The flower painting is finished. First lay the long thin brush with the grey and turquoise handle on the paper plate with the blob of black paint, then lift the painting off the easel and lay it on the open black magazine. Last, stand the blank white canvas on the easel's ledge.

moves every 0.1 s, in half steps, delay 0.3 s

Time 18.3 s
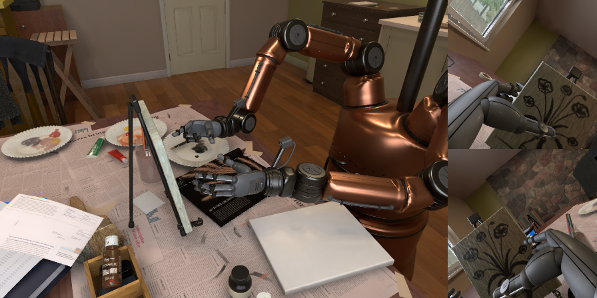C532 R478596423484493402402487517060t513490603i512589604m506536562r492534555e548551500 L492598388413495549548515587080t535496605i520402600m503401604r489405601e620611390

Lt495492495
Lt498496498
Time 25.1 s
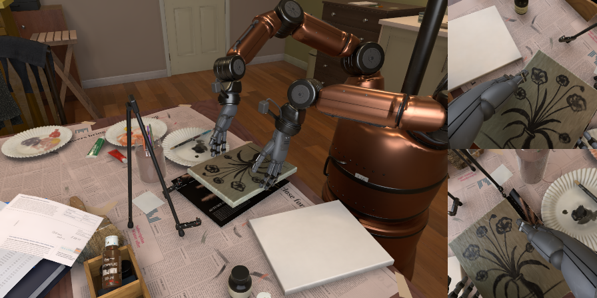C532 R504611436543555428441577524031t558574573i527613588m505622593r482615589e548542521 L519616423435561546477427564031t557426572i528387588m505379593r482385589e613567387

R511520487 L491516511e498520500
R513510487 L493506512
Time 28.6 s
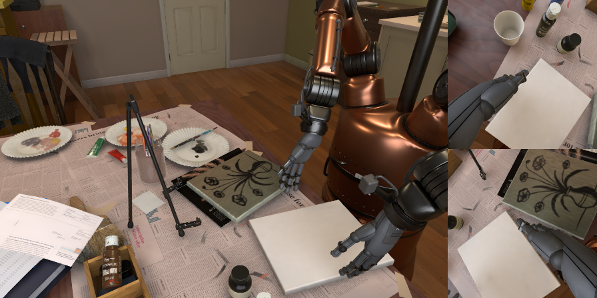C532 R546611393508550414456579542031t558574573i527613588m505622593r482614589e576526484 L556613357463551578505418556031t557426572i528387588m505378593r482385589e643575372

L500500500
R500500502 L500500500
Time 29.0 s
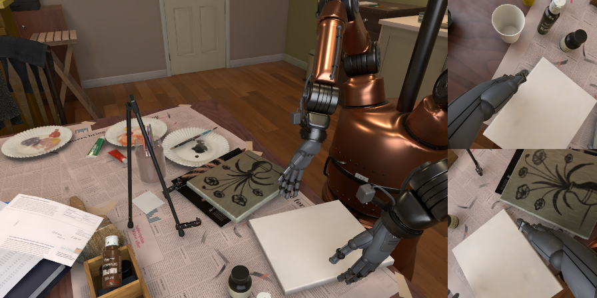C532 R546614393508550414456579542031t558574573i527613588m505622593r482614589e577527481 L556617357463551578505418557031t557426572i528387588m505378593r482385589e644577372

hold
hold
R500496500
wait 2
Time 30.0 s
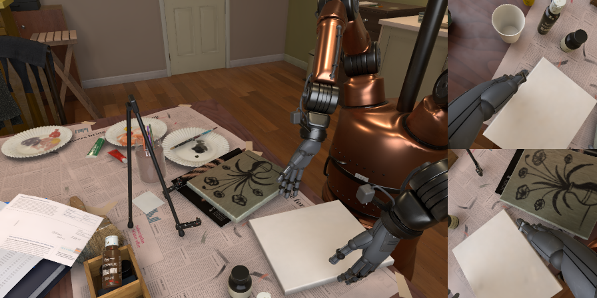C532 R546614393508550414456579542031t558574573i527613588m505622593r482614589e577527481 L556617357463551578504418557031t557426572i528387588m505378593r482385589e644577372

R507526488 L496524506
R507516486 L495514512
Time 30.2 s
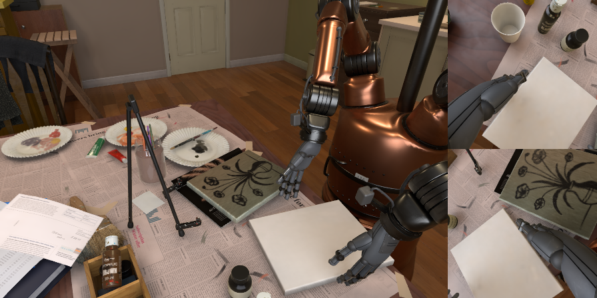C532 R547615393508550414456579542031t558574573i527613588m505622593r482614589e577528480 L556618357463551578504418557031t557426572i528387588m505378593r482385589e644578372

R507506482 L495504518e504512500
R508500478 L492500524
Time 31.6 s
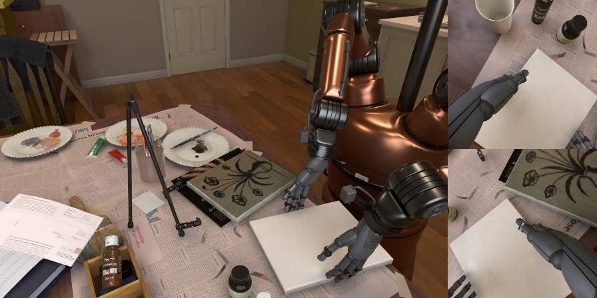C532 R549621385508552415456578544032t558574573i527613588m504625590r482618586e579534472 L554623364463553577504419558032t557426572i528387588m505376590r482383586e644581372

R513466491m501491508r501491508 L500470522m500509507r500509507
R510454495492498503500m501490508r501490508 L500456522504502504500m500510508r500510508
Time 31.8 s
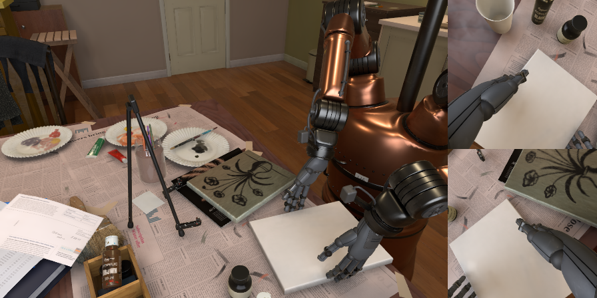C532 R549621385508552415456578544032t558574573i527613588m504624591r481617587e579534472 L554623363463553576504419558032t557426572i528387588m505376591r482384587e645581372

R502446504489498509500m501489509r501489509 L492446529501500512500
R491440513487496515500m501489509r501489509e535456519 L481444539501500518500m500510508r501510508
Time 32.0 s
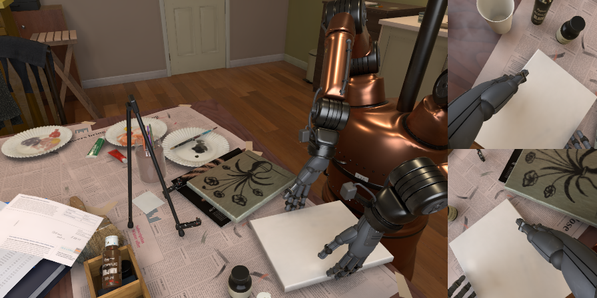C532 R550620385507552415456578544032t558574573i527613588m504624590r482617586e580533472 L554621364463553576504419559032t557426572i528387588m505376591r482383587e645580372

R474442524484496523500m501489509r501489508e545454517 L466444548498500526500r501511509
R460448529482494529500r501489508e551460512 L452448555494500534500m501511509
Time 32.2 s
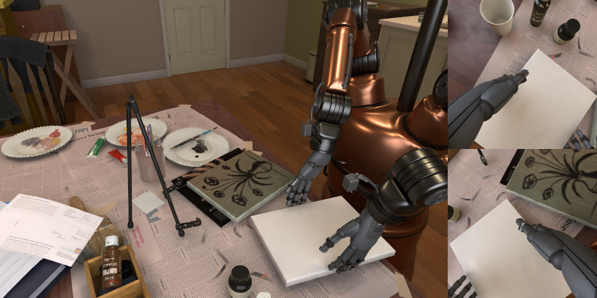C532 R550616385507552415455578544032t558574573i527613588m504624591r482617587e581531474 L554617365463554576504419559032t557426572i528387588m505377591r482384587e646578371

R451452535482494533500m501489508r501489508 L443452560491498537500
R447452536479494535500 L439454564493498538500m501511508r501511508
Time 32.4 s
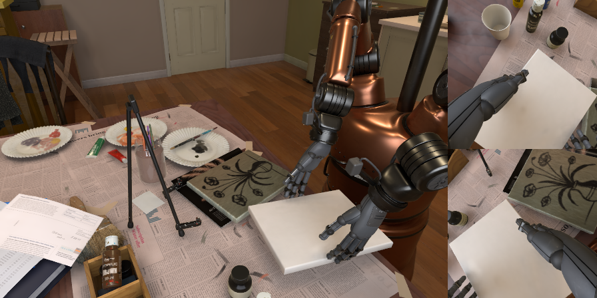C532 R549610388505551414450576542032t558574573i527613588m505623592r482616588e584526476 L553612368460553574508421561032t557426572i528387588m504377591r482384587e648576371

R445454536479494537500 L437456564493500540500m500511508
R445458534479494537500 L437458564493500540500
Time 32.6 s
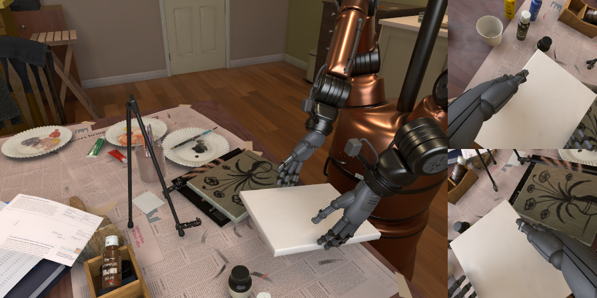C532 R544605392501548412442572539031t558574573i527613588m505622593r482615589e590521477 L548606372453552572517425564031t557426572i528387588m505377592r482384588e650575371

R445458534479492537500 L437460564493500540500e480518501
R443458534479492537500 L435460565491500539500e474522502
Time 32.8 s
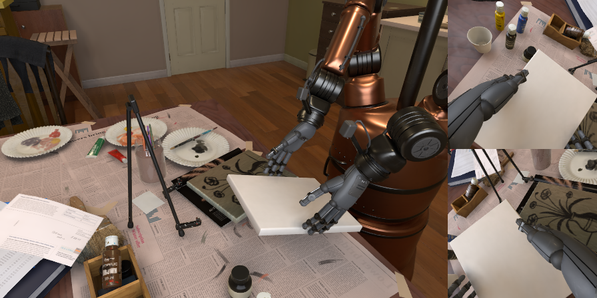C532 R537601397496543410433565535031t558574573i527613588m505622593r482614589e595519478 L542602377446549569525431568031t557426572i528387588m505378593r482385589e651575371

R443462534481492537500 L433462565491500539500
R443464534481492537500 L433466565491502539500
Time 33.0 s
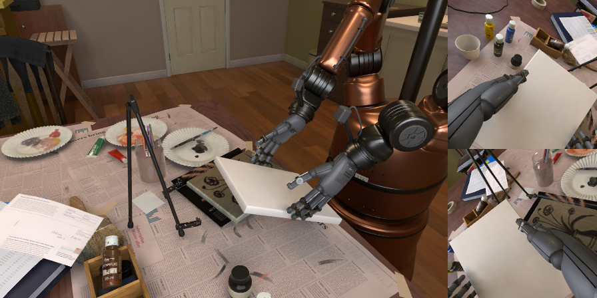C532 R531597402491538408424557531031t558574573i527613588m505622593r482614589e600518476 L536597382439544566533438572031t557426572i528387588m505379594r482386590e650575371

R441464534481490537500 L433466565491502541500m500509507
R439468534481490537500e465532481 L433468565491502539500e445552516
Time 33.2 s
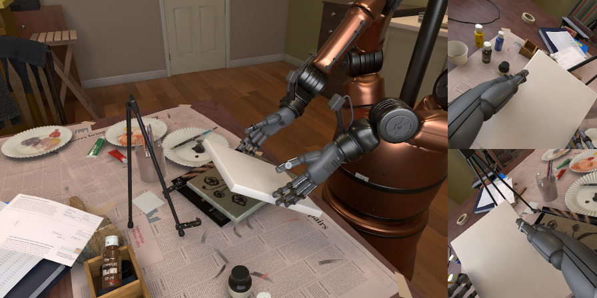C532 R524593407488531406416548527031t558574573i527613588m505621593r482614589e603519473 L530593387433539563540447575030t557426572i528387588m505379594r482386590e647576371

R446472528484490533500e463534481 L437472560493502536500e442560522
R454476521486490527500e461532487 L446476552494502532500m501509507r501508507e446556524
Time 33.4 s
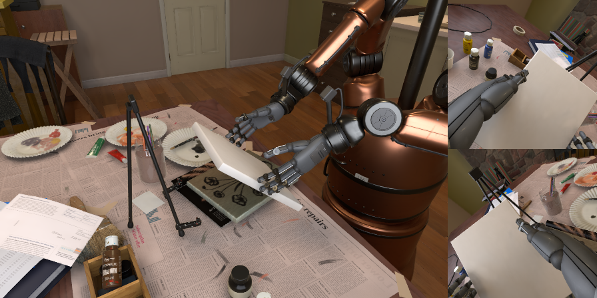C532 R517589412485525404410537524031t558574573i527613588m505621593r482614589e602522471 L523590392427533560545457578030t557426572i528387588m505379594r482386590e644578372

R469482512489492519500r501491507 L461480543496504524500e456538521
R484488503491492513500 L473488534499506516500r501509507e471528516
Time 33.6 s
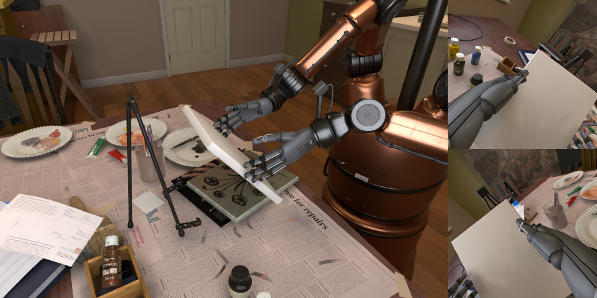C532 R510586417483518403406525521031t558574573i527613588m505621593r482614589e599525469 L516586397423525558550467580031t557426572i528387588m504379594r482386590e639582373

R496492494493492508500 L484492525
hold
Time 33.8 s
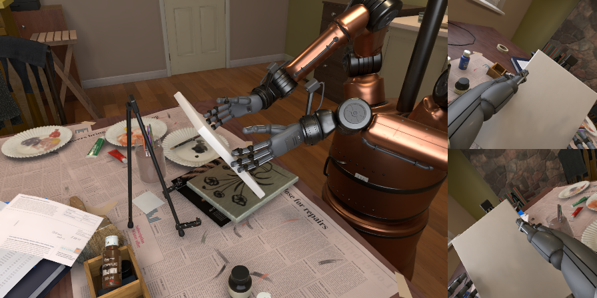C532 R504583421483513402403516519031t558574573i527613588m505621593r482614589e596528468 L511584401419519556552476582031t557426572i528387588m504379593r482386589e634588376

R507496486 Lr501509506
Rr501492507
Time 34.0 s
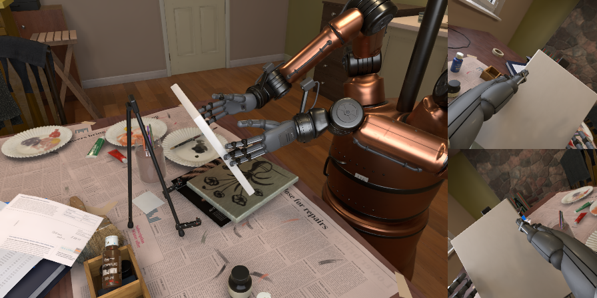C532 R501582423482510402402512519031t558574573i527613588m505621593r482614590e593530467 L508582403418515556553480583031t557426572i528387588m505378593r482385589e631590377

L495498516502506502500
R501498484496494502500r501492506 L489500513502506504500
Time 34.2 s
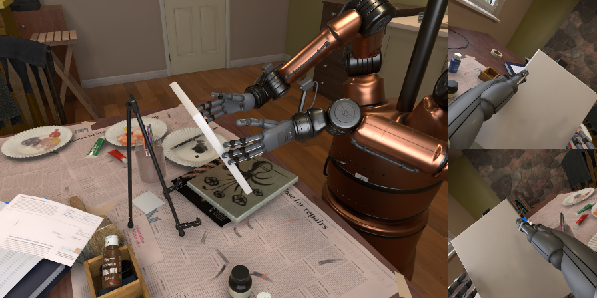C532 R500582423482510402402511519031t558574573i527613588m505621593r482614589e593530467 L508582403418515556553480583031t557426572i528387588m505378593r482385589e630591377

R493502479494494506500 L481502509500506506500m500509507
R480506474493492510500m500491507 L470506504499506512500
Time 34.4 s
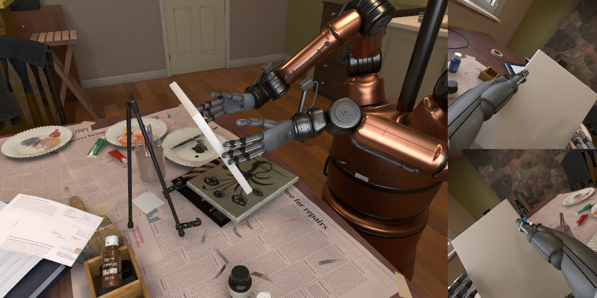C532 R500582423482509402402511519031t558574573i527613588m505621593r482614590e593530467 L508582403418515556553480583031t557426572i528387588m505378593r482386589e630591377

R468510470493492514500 L458510499497506516500m500509506
R457514463491492517500e457564483 L446514494495508518500
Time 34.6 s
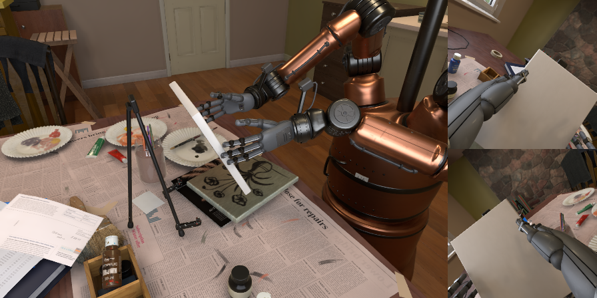C532 R500582423482509402402510519031t558574573i527613588m505621593r482614590e592530467 L507582403418514555553481583031t557426572i528387588m505379593r482386589e630592378

R449518460488492521500m501491507e451578482 L439516490492508522500
R445518458488492521500e447582488 L435520489492506524500
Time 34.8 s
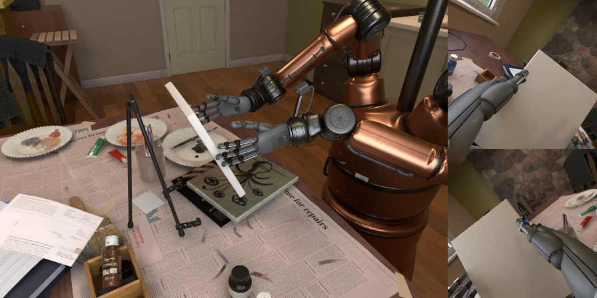C532 R496583422482506402402506519031t558574573i527613588m505621593r482614590e590533466 L504583401417511555553485583031t557426572i528387588m505379593r482386589e628593379

R447518460488494521500 L434520491492506522500
R456520465491494519500r501492505 L442522494495506518500
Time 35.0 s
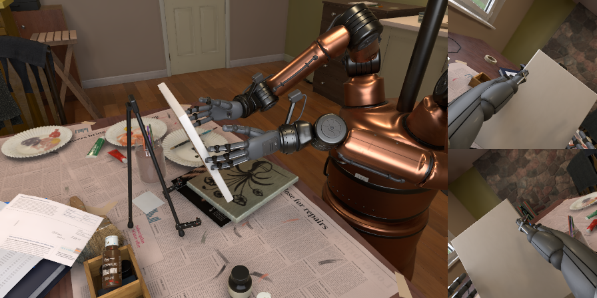C532 R492584420482504402402502518031t558574573i527613588m504622593r482614589e586539464 L500584400417509555554489583031t557426572i528387588m505379593r482386589e625596381

R466524467491492515500 L454524499495506516500
R478526474493492510500 L468526506
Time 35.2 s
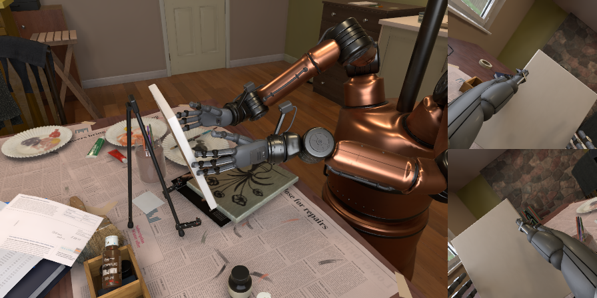C532 R484587416482498402402493518031t558574573i527613588m505622593r482614589e581548463 L492587396417503555555498584031t557426572i528387588m505379593r482386589e621600385

R489526479 L477528510500506506500
R499522482r501493506 L485524513m501508507
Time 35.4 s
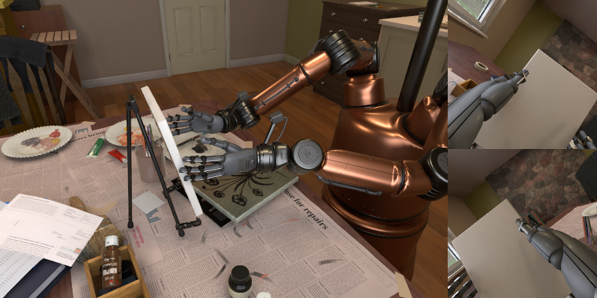C532 R479589414482494402403487519031t558574573i527613588m505622593r482614589e576555463 L486589394416500555555503583031t557426572i528387588m505379593r482386589e616602389

R503520484498494502500 L489522515
R505516486 L491516517r501508506
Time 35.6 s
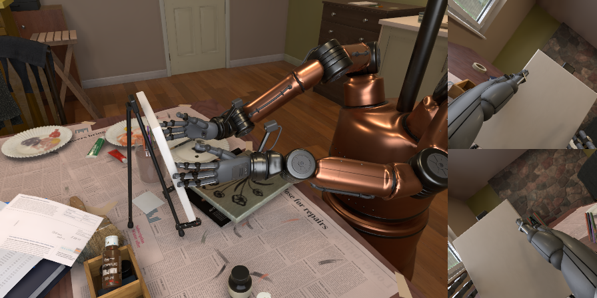C532 R476592413483492402403485518031t558574573i527613588m505622593r482614589e572561464 L484592393416498555555505584031t557426572i528387588m505379593r482386589e612604392

R505510486 L493512518
R505504486 L495504518
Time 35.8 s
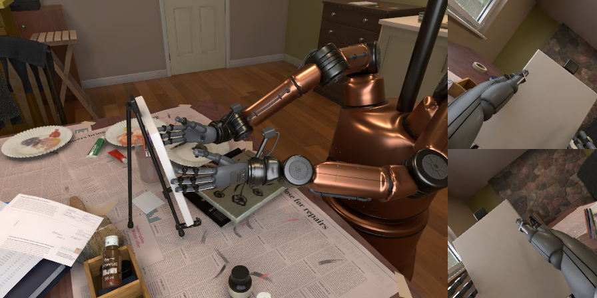C532 R475595412482492402403485519031t558574573i527613588m505622593r482614589e570564465 L483595392416498555555506584031t557426572i528387588m505379593r482386589e611606394

R507500486 L495500518r500507506
hold
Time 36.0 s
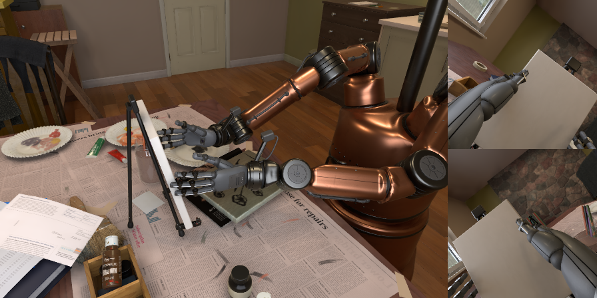C532 R475597412482492402403485519031t558574573i527613588m505622593r482614589e570566465 L482597392416498555554506584031t557426572i528387588m505378593r482386589e611607395

Rm501491507 L495498518
hold
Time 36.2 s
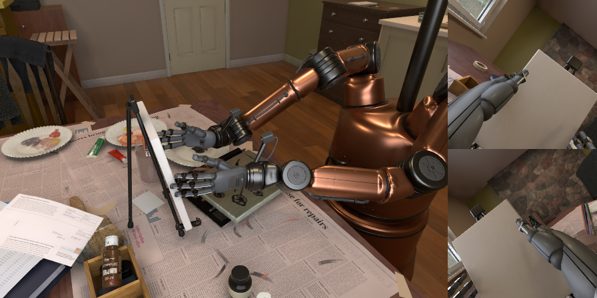C532 R475598412482492402403485519031t558574573i527613588m505622593r482614589e569567465 L482598392416498555554506584031t557426572i528387588m505378593r482386589e611608396

Lm500509506
hold
R507496488 L497498516
R505496492 L499498512r501508507
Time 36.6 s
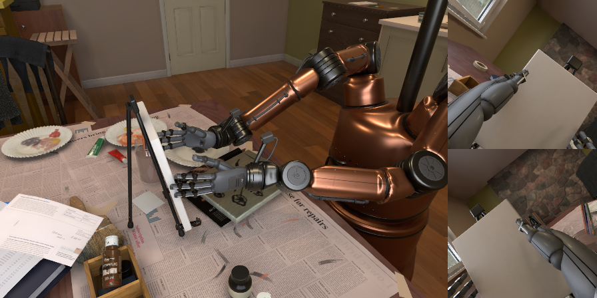C532 R475598412482492402403485519031t558574573i527613588m505622593r482614589e569567465 L482598392416498555554506584031t557426572i528387588m505378593r482385589e610608396

R502496498r501493506e498508500 L500496506
R500494504 L502494500m501508506r501508506
